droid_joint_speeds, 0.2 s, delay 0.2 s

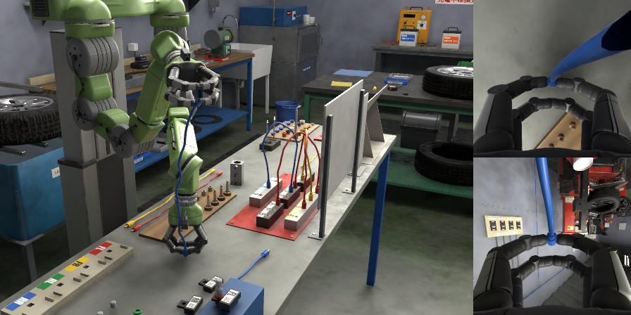R joints 11 -4 65 95 1 -100 -47, 569 -425 494, 71 -65 -27, 67 74 -1, 9, tips 18 -13 130, 18 13 130, -18 5 129, -18 -5 129. L joints -53 46 21 10 28 -91 108, 423 -272 11, -2 -2 -100, -88 -48 3, 9, tips 18 13 130, 18 -13 130, -18 -5 129, -18 5 129. Torso joints 799. Base. Camera 1088 -1292 720, -42 84 -34, 89 45 1

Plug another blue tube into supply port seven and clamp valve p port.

[0.00, 0.00, 0.00, 0.00, 0.00, 0.00, 0.00, 1.00, 0.000, 0.000, 0.000, -0.005, 0.000, 0.000, 0.000, 0.000, 0.000, 0.000, 0.000, 0.000, 0.00, 0.00, 0.00, 0.00, 0.00, 0.00, 0.00, 1.00, 0.000, 0.000, 0.000, 0.000, 0.000, 0.000, 0.000, 0.000, 0.000, 0.000, 0.000, 0.000, 0.000, 0.000, 0.000, 0.00]
